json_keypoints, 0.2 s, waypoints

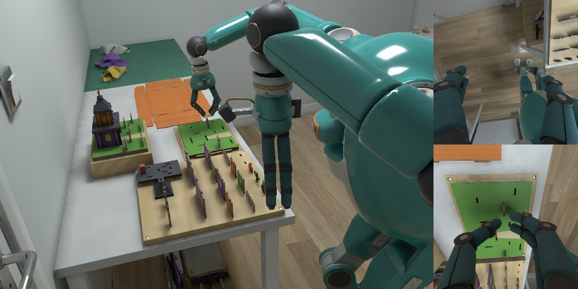R 481 -434 67, -6 2 -100, -96 -28 5, 13, tips 0 -16 145, 12 15 147, -12 14 147. L 329 308 272, 0 0 -100, 0 -100 0, 126, tips 0 75 145, 12 -74 147, -12 -74 147. Base. Camera 392 857 631, 4 -88 -48, -100 -1 -7
{"right": {"points": [487.7, -436.8, 187.1, 496.6, -429.8, 66.5, 464.8, -439.2, 68.2], "thumb": [0.0, -15.8, 145.5], "index": [11.5, 14.5, 146.7], "middle": [-11.5, 14.4, 146.9]}, "left": {"points": [328.9, 307.9, 392.2, 329.2, 234.6, 272.4, 329.2, 380.7, 272.1], "thumb": [0.0, 75.1, 145.4], "index": [11.5, -74.0, 146.6], "middle": [-11.5, -74.0, 146.5]}, "base": [0.0, 0.0, 0.000]}

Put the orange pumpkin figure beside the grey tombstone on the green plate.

{"right": {"points": [473.8, -404.2, 204.1, 483.3, -396.5, 83.6, 451.5, -405.8, 85.1], "thumb": [0.0, -15.1, 145.5], "index": [11.5, 14.6, 146.6], "middle": [-11.5, 13.7, 146.9]}, "left": {"points": [328.9, 308.0, 392.1, 329.2, 234.7, 272.3, 329.2, 380.8, 271.9]}, "base": [-0.1, -0.2, 0.000]}
